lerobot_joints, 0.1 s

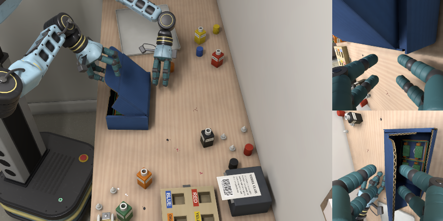R joints 66 23 -98 118 26 -80 -95, 422 27 1026, 56 18 -81, -77 -24 -59, 32, tips 19 -24 131, 19 24 131, -19 23 131, -19 -24 131. L joints 34 27 -38 48 95 -64 -95, 538 170 880, 13 -73 -67, -12 66 -74, 27, tips 19 22 131, 19 -22 131, -19 -22 131, -19 22 131. Torso joints 864. Base. Camera 869 -771 1903, -20 61 -77, 95 31 0
{"right_j1.pos": 66.2, "right_j2.pos": 22.7, "right_j3.pos": -98.1, "right_j4.pos": 117.6, "right_j5.pos": 26.2, "right_j6.pos": -80.4, "right_j7.pos": -95.3, "right_grip.pos": 28, "right_thumb_x.pos": 19.1, "right_thumb_y.pos": -23.6, "right_thumb_z.pos": 131.0, "right_index_x.pos": 18.6, "right_index_y.pos": 24.1, "right_index_z.pos": 130.8, "right_middle_x.pos": -18.6, "right_middle_y.pos": 23.4, "right_middle_z.pos": 130.8, "right_ring_x.pos": -18.6, "right_ring_y.pos": -23.9, "right_ring_z.pos": 131.5, "left_j1.pos": 33.6, "left_j2.pos": 26.7, "left_j3.pos": -38.2, "left_j4.pos": 47.9, "left_j5.pos": 94.9, "left_j6.pos": -64.1, "left_j7.pos": -94.7, "left_grip.pos": 25, "left_thumb_x.pos": 18.6, "left_thumb_y.pos": 21.8, "left_thumb_z.pos": 130.9, "left_index_x.pos": 18.6, "left_index_y.pos": -21.8, "left_index_z.pos": 131.0, "left_middle_x.pos": -18.6, "left_middle_y.pos": -21.8, "left_middle_z.pos": 131.1, "left_ring_x.pos": -18.6, "left_ring_y.pos": 21.5, "left_ring_z.pos": 131.1, "t1.pos": 863.6, "forward.pos": 0.0, "left.pos": 0.0, "turn_left.pos": 0.0}

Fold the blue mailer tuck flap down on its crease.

{"right_j1.pos": 65.9, "right_j2.pos": 17.5, "right_j3.pos": -98.3, "right_j4.pos": 119.9, "right_j5.pos": 23.7, "right_j6.pos": -86.8, "right_j7.pos": -91.5, "right_grip.pos": 28, "right_thumb_x.pos": 19.2, "right_thumb_y.pos": -23.6, "right_thumb_z.pos": 131.0, "right_index_x.pos": 18.6, "right_index_y.pos": 23.6, "right_index_z.pos": 130.7, "right_middle_x.pos": -18.6, "right_middle_y.pos": 23.3, "right_middle_z.pos": 130.8, "right_ring_x.pos": -18.6, "right_ring_y.pos": -23.7, "right_ring_z.pos": 131.5, "left_j1.pos": 32.0, "left_j2.pos": 27.8, "left_j3.pos": -38.1, "left_j4.pos": 50.8, "left_j5.pos": 94.7, "left_j6.pos": -63.5, "left_j7.pos": -93.4, "left_grip.pos": 17, "left_thumb_x.pos": 18.6, "left_thumb_y.pos": 17.9, "left_thumb_z.pos": 130.9, "left_index_x.pos": 18.6, "left_index_y.pos": -16.8, "left_index_z.pos": 131.0, "left_middle_x.pos": -18.6, "left_middle_y.pos": -16.9, "left_middle_z.pos": 131.1, "left_ring_x.pos": -18.6, "left_ring_y.pos": 16.6, "left_ring_z.pos": 131.1, "t1.pos": 863.7, "forward.pos": -0.1, "left.pos": -0.2, "turn_left.pos": 0.0}
